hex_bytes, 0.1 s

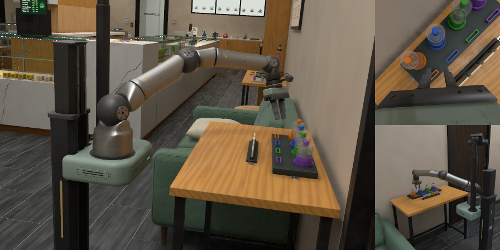R 411 360 1641, 23 93 -28, -78 0 -62, 31. Base. Camera 488, 1 25 97, 100 -6 0

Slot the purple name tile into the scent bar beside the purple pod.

7C986380B7B57B48CBB82800800800
